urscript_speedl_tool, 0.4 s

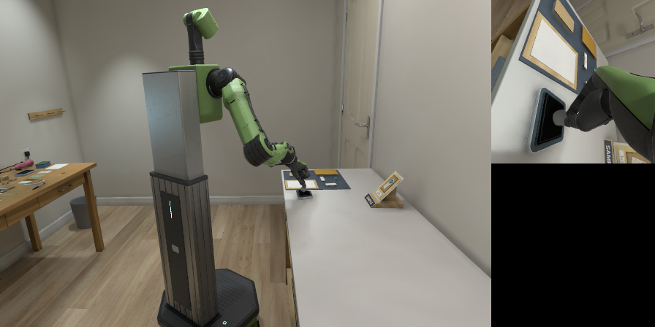R 259 508 1387, 38 90 -22, 47 1 88, 0, tips 14 37 125, 17 50 125, 6 45 65, -10 42 57. Base. Camera 561, -1 27 96, 100 4 0

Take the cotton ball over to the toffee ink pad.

speedl(in_tool([0.005, 0.001, 0.005, -0.02, 0.02, 0.01]), a=5)
rq_move(255)
set_thumb([-0.003, -0.032, 0.004])
set_index([-0.006, 0.038, 0.008])
set_middle([0.000, -0.003, 0.009])
set_ring([0.000, 0.001, 0.007])
set_base([0.000, 0.000, 0.000])
